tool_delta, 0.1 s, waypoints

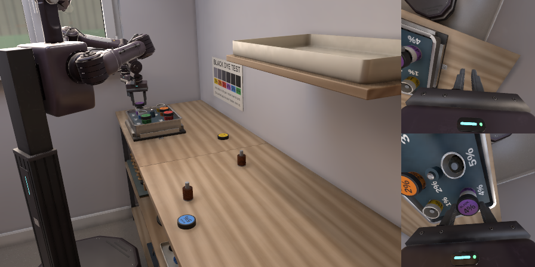R -363 456 1841, -1 99 17, -100 0 -7, 54. L -446 440 1998, 0 100 0, -55 0 84, 15. Base. Camera 587, -2 33 94, 100 6 0

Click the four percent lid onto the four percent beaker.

R503501513500499500490 L500500500500500500500 B500500500
